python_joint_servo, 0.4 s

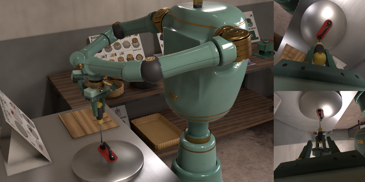R joints 54 67 -72 87 -56 68 56, 440 -266 268, 9 87 -48, -99 2 -16, 50. L joints 80 -12 -94 57 -130 99 153, 452 -109 237, 0 0 -100, 92 40 0, 33. Torso joints 472. Base. Camera 874 1126 913, -40 -82 -41, -89 46 -3
right.servo_j([0.939, 1.161, -1.262, 1.524, -0.980, 1.189, 0.977])
right.gripper.move(0.050)
left.servo_j([1.396, -0.205, -1.638, 0.998, -2.266, 1.723, 2.678])
left.gripper.move(0.033)
torso.move(0.472)
base.move(0.000, 0.000, 0.000)

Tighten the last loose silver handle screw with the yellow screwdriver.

left.servo_j([1.382, -0.213, -1.645, 0.976, -2.264, 1.707, 2.646])
left.gripper.move(0.000)
